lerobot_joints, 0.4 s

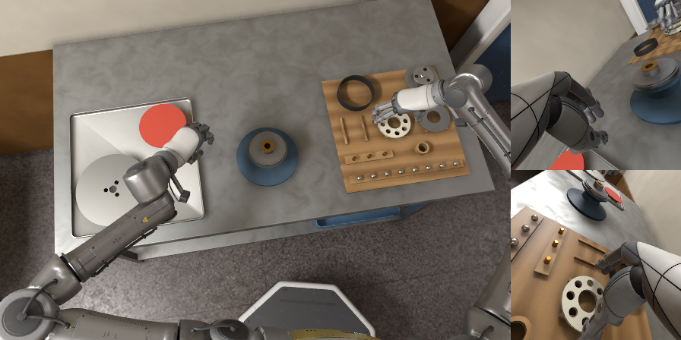R joints 72 51 -53 80 110 -75 -47, 711 -179 52, 0 1 -100, 4 100 1, 104, tips 9 -10 133, 25 112 135, 7 113 136, -11 43 71. L joints 34 105 -44 132 56 -20 45, 571 359 114, 30 -16 -94, -84 43 -34, 22, tips 15 -32 134, 25 -70 136, 6 -69 136, -11 -70 131. Torso joints 544. Base. Camera 198 177 1138, 29 4 -95, 7 -100 -2
{"right_j1.pos": 72.1, "right_j2.pos": 50.9, "right_j3.pos": -52.9, "right_j4.pos": 80.2, "right_j5.pos": 110.2, "right_j6.pos": -75.3, "right_j7.pos": -47.0, "right_grip.pos": 100, "right_thumb_x.pos": 8.7, "right_thumb_y.pos": -10.3, "right_thumb_z.pos": 132.7, "right_index_x.pos": 25.4, "right_index_y.pos": 112.2, "right_index_z.pos": 134.8, "right_middle_x.pos": 7.1, "right_middle_y.pos": 112.6, "right_middle_z.pos": 135.7, "right_ring_x.pos": -10.8, "right_ring_y.pos": 43.3, "right_ring_z.pos": 71.4, "left_j1.pos": 34.4, "left_j2.pos": 104.7, "left_j3.pos": -44.3, "left_j4.pos": 132.5, "left_j5.pos": 55.9, "left_j6.pos": -20.1, "left_j7.pos": 44.7, "left_grip.pos": 21, "left_thumb_x.pos": 15.4, "left_thumb_y.pos": -31.6, "left_thumb_z.pos": 134.3, "left_index_x.pos": 24.7, "left_index_y.pos": -69.6, "left_index_z.pos": 135.6, "left_middle_x.pos": 6.4, "left_middle_y.pos": -69.3, "left_middle_z.pos": 135.6, "left_ring_x.pos": -11.2, "left_ring_y.pos": -70.4, "left_ring_z.pos": 131.3, "t1.pos": 543.7, "forward.pos": 0.0, "left.pos": 0.0, "turn_left.pos": 0.0}

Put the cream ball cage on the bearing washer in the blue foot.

{"right_j1.pos": 70.4, "right_j2.pos": 50.2, "right_j3.pos": -53.2, "right_j4.pos": 80.0, "right_j5.pos": 109.1, "right_j6.pos": -74.2, "right_j7.pos": -48.0, "right_grip.pos": 100, "right_thumb_x.pos": 8.4, "right_thumb_y.pos": -11.0, "right_thumb_z.pos": 132.7, "right_index_x.pos": 25.4, "right_index_y.pos": 112.4, "right_index_z.pos": 135.4, "right_middle_x.pos": 7.1, "right_middle_y.pos": 112.7, "right_middle_z.pos": 135.7, "right_ring_x.pos": -10.9, "right_ring_y.pos": 43.5, "right_ring_z.pos": 71.4, "left_j1.pos": 34.4, "left_j2.pos": 104.7, "left_j3.pos": -44.3, "left_j4.pos": 132.5, "left_j5.pos": 55.9, "left_j6.pos": -20.0, "left_j7.pos": 44.7, "left_grip.pos": 21, "left_thumb_x.pos": 15.0, "left_thumb_y.pos": -31.4, "left_thumb_z.pos": 134.3, "left_index_x.pos": 24.8, "left_index_y.pos": -69.0, "left_index_z.pos": 135.7, "left_middle_x.pos": 6.4, "left_middle_y.pos": -69.5, "left_middle_z.pos": 135.7, "left_ring_x.pos": -11.3, "left_ring_y.pos": -70.5, "left_ring_z.pos": 131.3, "t1.pos": 543.7, "forward.pos": 0.0, "left.pos": 0.0, "turn_left.pos": 0.0}
